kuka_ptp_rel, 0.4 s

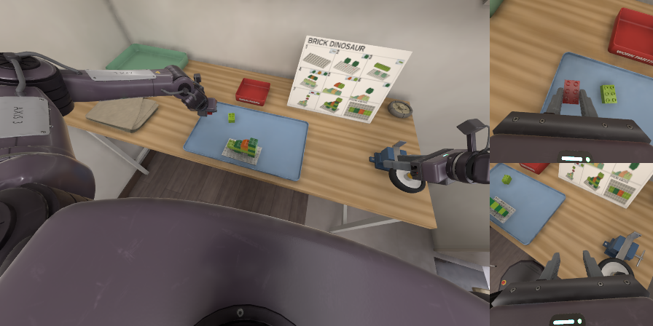R joints 117 103 -113 120 -62 6 -104, 448 -364 209, 47 33 -82, 56 -83 0, 44. L joints 91 52 -116 89 -41 -23 -48, 633 317 78, 55 10 -83, 18 -98 0, 31. Torso joints 724. Camera 118 15 636, 45 11 -89, 24 -97 0

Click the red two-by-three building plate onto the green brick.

R: PTP_REL {A1 0.33, A2 -0.22, A3 0.50, A4 -0.04, A5 -0.69, A6 0.30, A7 0.38}
L: PTP_REL {A1 8.27, A2 7.52, A3 -2.39, A4 11.35, A5 2.48, A6 10.29, A7 -19.97}
L: GRIP(0.2)
SET_torso({t1 -4.3})
